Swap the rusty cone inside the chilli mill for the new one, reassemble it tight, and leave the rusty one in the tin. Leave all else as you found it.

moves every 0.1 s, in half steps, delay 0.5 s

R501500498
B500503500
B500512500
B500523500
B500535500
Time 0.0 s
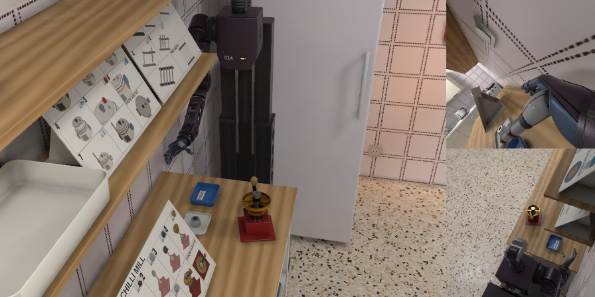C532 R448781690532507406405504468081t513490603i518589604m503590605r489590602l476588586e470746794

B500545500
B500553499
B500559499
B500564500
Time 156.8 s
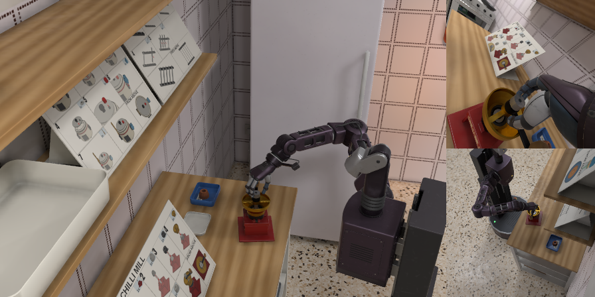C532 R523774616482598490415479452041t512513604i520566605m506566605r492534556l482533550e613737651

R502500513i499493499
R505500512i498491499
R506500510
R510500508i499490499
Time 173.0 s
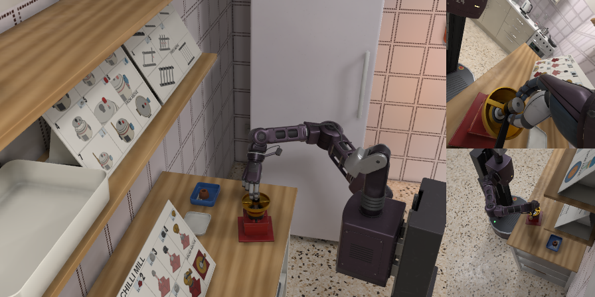C532 R521774614499600500472499404032t512517605i520562605m505562605r492534556l482533550e590736647

Rt501511497i499495498m500496498r500500498l500500498
Rt502518495i499493498m500494497l501500498
Rt502519494i499491498m499492497r500500497
R501498498500506500500l501500498
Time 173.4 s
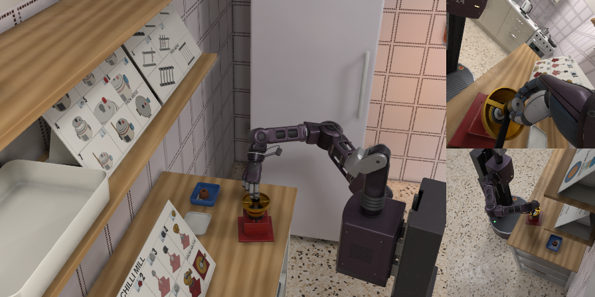C532 R521773614499600500472499404023t512521605i520557606m505557606r492534556l482533550e589736647

R502498497500534500500t501517495i499490497r500500498e528490507
R502498497500566500500i498490497r500500498l500500498
R502498497500584500500t502517495r500500498l500500498
R501498498500588500500e554472505
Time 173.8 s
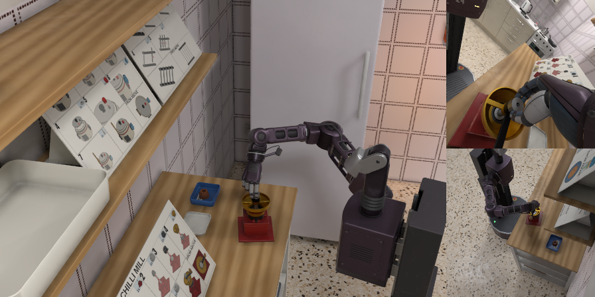C532 R521774614499600500472499404021t513523604i520557605m506556605r492534554l482533549e589736647

R499498497500590500500t504517495r500500498l500500498
R500498496500590500500
R500498496500588500500
R499498497500590500500t504517495m501494498r500501498l500501499
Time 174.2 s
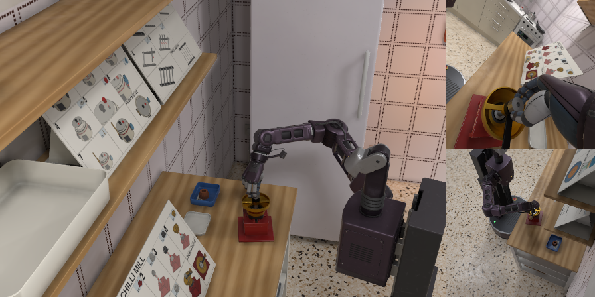C532 R521774614500600500446500416020t511523604i520556605m504555604r492533552l483533547e594734648

R499498497500590500500e492452477
R497498496500590500500
R497498496502590501500
R497498496502584501500t505517495r499501499l500501499
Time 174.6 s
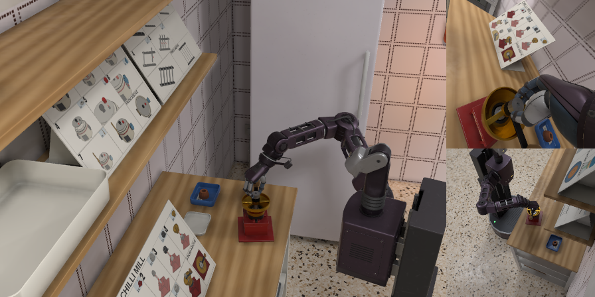C532 R521774614500600500408500462020t511523604i520556605m504554604r492533549l482533545e603728648

R497498496502558501500
hold
R497498496501506498500
R497498496501502498500
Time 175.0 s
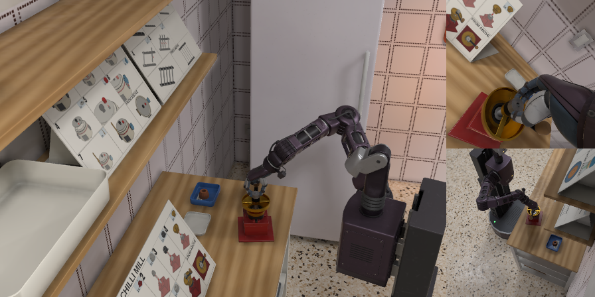C532 R521774614500600500402500521020t511523604i520556605m505555605r492534548l482534544e602719644

Rt506518495r500501500
hold
R499500497
hold
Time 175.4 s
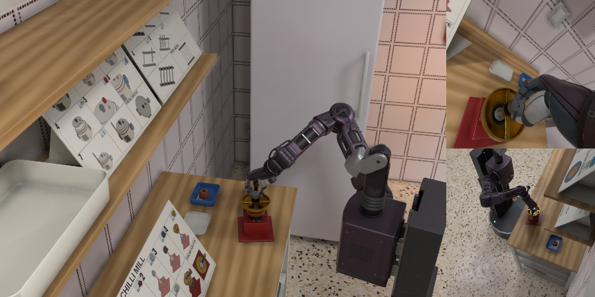C532 R521774614499600500414499551020t510523604i520556605m506555605r491535547l482535543e596714640

Rt507518495
hold
Rt504511497i499495499m500496499
Rt500502500i500499500m500499500
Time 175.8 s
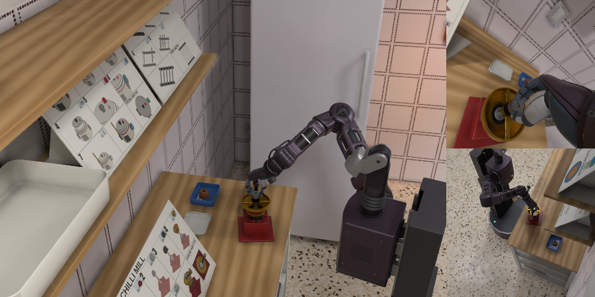C532 R521774614499600501414499552020t511523604i520556605m505555605r491536547l482535543e596714640

Rt499498500i500502500m500502500
Rt500496500i500504500m500504500
Rt500493500i500507500m500508500r500499501l500500501
Rt502493500m500508500r500499504l501498502
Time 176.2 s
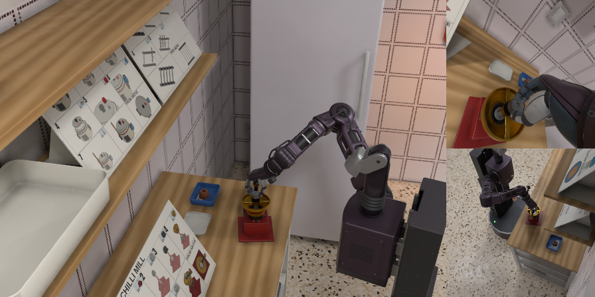C532 R521774614499600501414499552020t512523604i520556605m506555605r491536547l482535543e596714640

R501498498500500500500t501496500i500503500m500505500r500499503l500498505
Rt501499500r500499506l500499503
Rl500500502
R499500497r500499504l500500501
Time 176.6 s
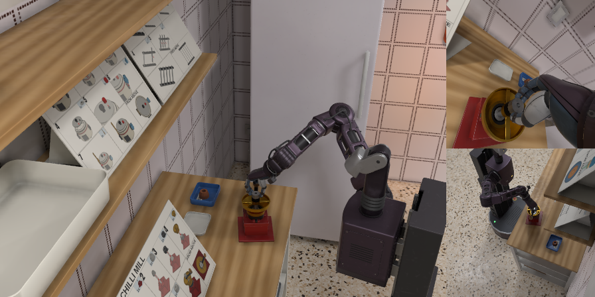C532 R521774614499600501414499552026t511519604i520559605m505558605r491536547l482535543e596714640

R499500497500490500500t501500500r500500502l500500501
R499500497500462500500l500500501
R498498499500438500500l501500501
R498498499500426500500l501500501
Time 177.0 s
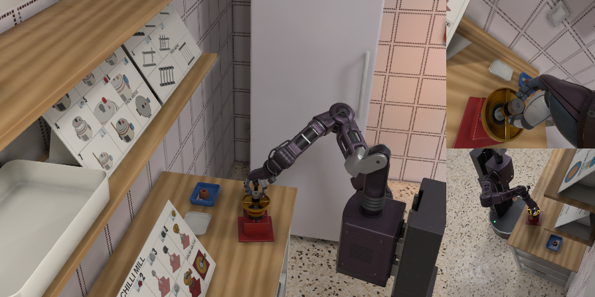C532 R521774614500600501414499552036t512515604i520563605m506564605r492534552l482533547e596714640

R499500497500424500500l500500501e532530520
R499500497500424500500l500500501
R499500497500424500500l500500501
R501500498500424500500
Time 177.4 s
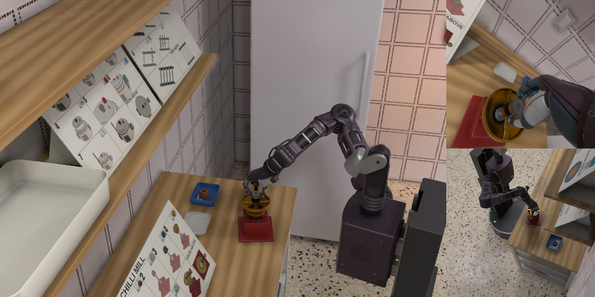C532 R521774614500600500407500538036t513515605i520563605m506564605r492534555l482533548e597716642

R500500500500422500500
R499500497502422501500
R499500497502422501500
R499500497500424500500e462524499
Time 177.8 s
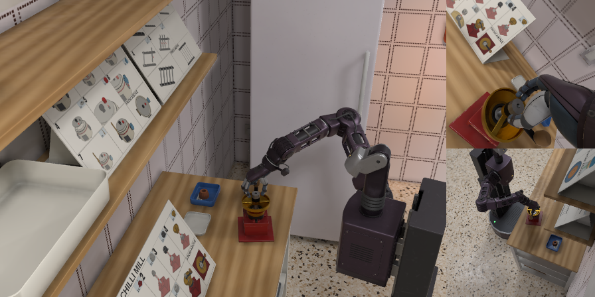C532 R521774614500600500401500487036t513515605i520563605m505564605r492534555l482533549e604722646

R499500497500424500500
R499500497500424500500
R499500497500434500500
R499500497500460500500
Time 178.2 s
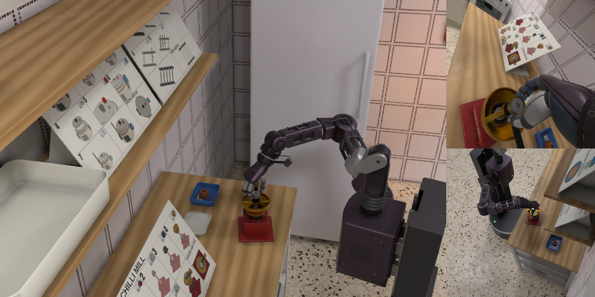C532 R521774614500600500421500439036t513515605i520563605m505564605r492534555l482533550e602730649

hold
hold
hold
Rt500504500i500496500m500497500
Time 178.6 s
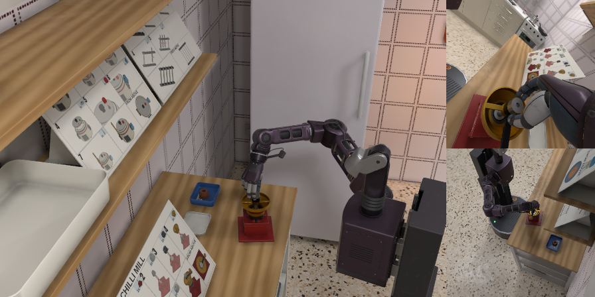C532 R521774614500600500461500408036t513515605i520563605m505564605r492534555l482533550e593734648

R502500497t500505500i500495500m500495500
R504498497t500505500i500495500
R505498498t500505500i500495500m500495500
Rt500504500i500495500m500495500
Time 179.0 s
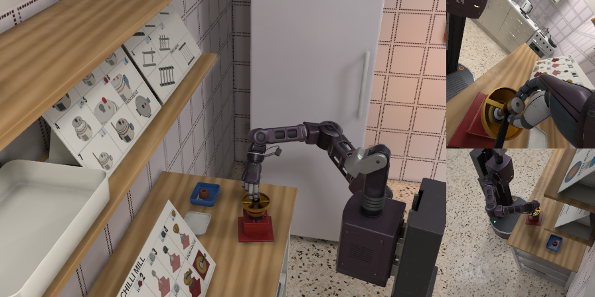C532 R520774614500600500472499404036t513515605i520563605m506564605r492534555l482533550e589736647

Rt500504500i500499500m500495500
Rt500502500i500498500m500499500
Rt501509498i499495499m500497499r500500499l500500499
R501500498500502500500t501515495i499492497m499494497r500500497l500500498
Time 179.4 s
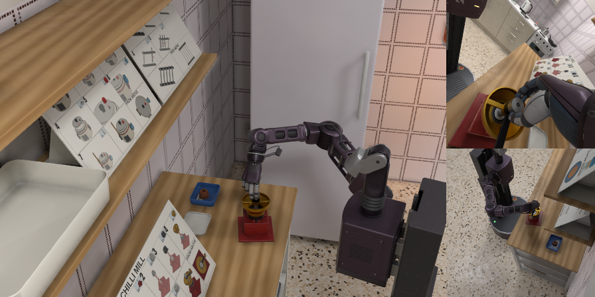C532 R521774614500600500472500404027t513519605i520559605m505559605r492534555l482533550e589736647

R499500497500528500500t501512496i499493498l501500498e525488505
R499500497500560500500t501513496i499492498m500492497l501501498
R501498498502582501500m500493498r500500498l501501498
R501498498500588500500t501513497r500500498
R501498498500590500500t502515496i498492498r500500498l500500498e550468500
R501498498499590502500t502517496i498491498m500491498r500500498l500500498
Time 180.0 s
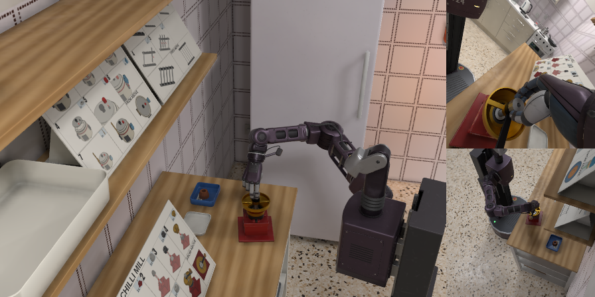C532 R521774614500600500470500405021t513522604i520556605m505557605r492534554l482533548e590736647

R499498497501590503500t502518495i498490497m500491497r500500498
R499500497500588500500r500500498l500500498e508450482
R499500497500590500500m499490496r500501498
R499500497500590500500l500501499
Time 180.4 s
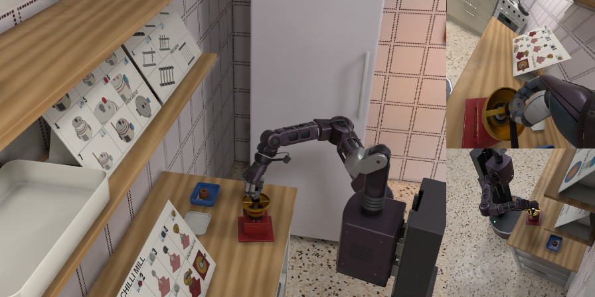C532 R521774614500600500425500433021t512522604i521556605m505557605r492534551l483534546e599732649

R499498497500590500500
R500498500500588500500e453456465
R500498500500564500500t502516496i498491498m500492497r500501499
R501498498t502515496i499492498l500500499
